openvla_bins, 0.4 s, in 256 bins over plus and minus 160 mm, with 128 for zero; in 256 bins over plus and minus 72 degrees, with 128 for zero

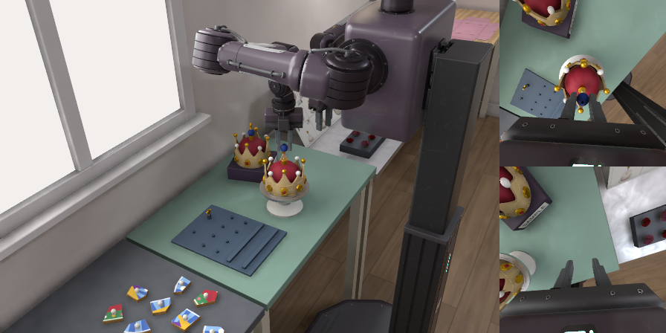R 258 -145 1661, 5 84 54, 75 -39 53, 36. L 105 -62 1452, 5 85 53, 100 0 -9, 23. Base. Camera 966, -5 -84 -54

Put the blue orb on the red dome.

128 128 128 128 128 128 83 128 134 131 128 128 128 46 128 128 128
